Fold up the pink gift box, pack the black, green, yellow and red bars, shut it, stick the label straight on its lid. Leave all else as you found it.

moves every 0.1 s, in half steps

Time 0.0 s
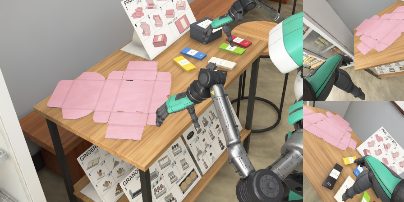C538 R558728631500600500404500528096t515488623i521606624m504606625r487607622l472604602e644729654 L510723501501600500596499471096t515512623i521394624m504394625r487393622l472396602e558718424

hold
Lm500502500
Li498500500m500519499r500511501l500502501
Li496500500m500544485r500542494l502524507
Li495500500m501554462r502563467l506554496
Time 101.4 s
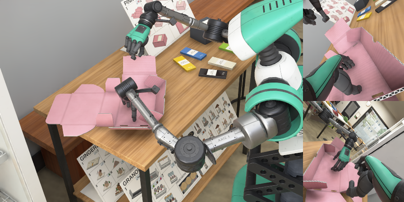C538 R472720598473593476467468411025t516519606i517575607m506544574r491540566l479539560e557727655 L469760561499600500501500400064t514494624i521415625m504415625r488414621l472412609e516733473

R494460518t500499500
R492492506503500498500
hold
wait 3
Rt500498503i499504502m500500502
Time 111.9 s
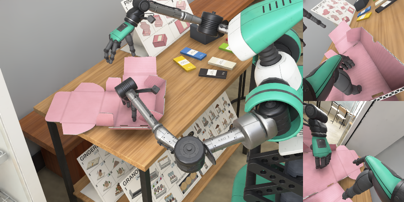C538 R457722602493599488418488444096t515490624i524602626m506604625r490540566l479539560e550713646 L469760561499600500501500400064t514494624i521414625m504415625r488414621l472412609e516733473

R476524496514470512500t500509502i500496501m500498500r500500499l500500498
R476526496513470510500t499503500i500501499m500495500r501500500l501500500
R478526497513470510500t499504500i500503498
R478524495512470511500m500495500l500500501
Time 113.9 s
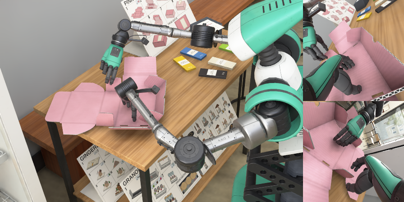C538 R443746600465594505485500401044t515516625i524575626m506574625r490540566l478539560e540717627 L469760561499600500501500400064t514494624i521414625m504415625r488414621l472412609e516733473

R496530501t500505500
R496522501t500505500
Ri500498500m500498500
Rt501507498i500496499m500496499r500500498l501500498
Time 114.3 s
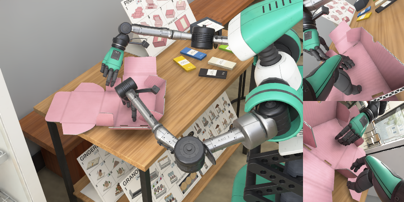C538 R443749600465593505485500401035t515521625i524571625m506571625r490540566l478539560e541720628 L469760561499600500501500400064t514494624i521414625m504415625r488414621l472412609e516733473

Rt500503500i500497500m500497500r501500500l501500500
Rt500504500i500495500m500495500r500500501
Rr500500501l500500501
Rt500504500i500495500m500495500
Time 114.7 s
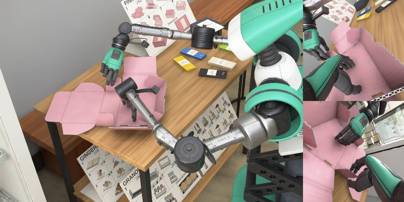C538 R443749600465593505485500401025t515526624i524566625m506566625r490540566l479539560e541720628 L469760561499600500501500400064t514494624i521414625m504415625r488414621l472412609e516733473

Rt500504500i500495500m500495500
Rt500504500i500495500m500495500
Rt500504500i500495500m500495500
Rt500504500i500495500m500495500
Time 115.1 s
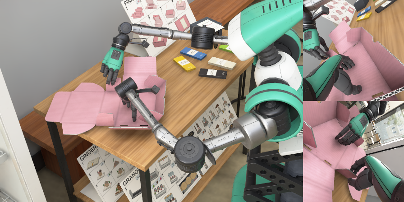C538 R443749600465593505485500401014t515531624i524560625m506559625r490540566l479539560e541720628 L469760561499600500501500400064t514494624i521414625m504415625r488414621l472412609e516733473

Rt500504500i500495500m500495500
Rt500505500i500495500m500495500
Rt499505500i500495500m500495500
Rt499505500i500495500m500495500
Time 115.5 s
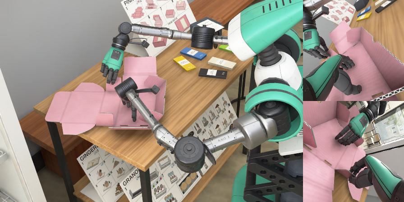C538 R443749600465593505485500401002t515536625i524553626m506553626r490540566l479539560e541720628 L469760561499600500501500400064t514494624i521414625m504415625r488414621l472412609e516733473

Rt500505500
Rt501504499i499498499m500498499
Rt501509496i499496498m500496497r500500498l500501498
Rt502514494i498494497m499494496r500500497l501500497
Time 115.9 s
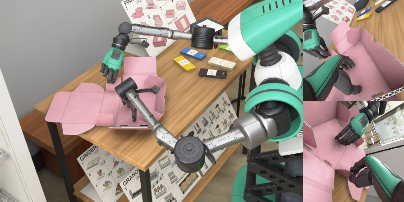C538 R443749601465594505485500401000t515538624i524552625m506552625r490540565l479539559e541720628 L469760561499600500501500400064t514494624i521414625m504415625r488414621l472412609e516733473

Rr500500497l501500497
Rt501514496i498494498m499493497r500500497l501500497
Rr500500497
Rr500500497l500500498
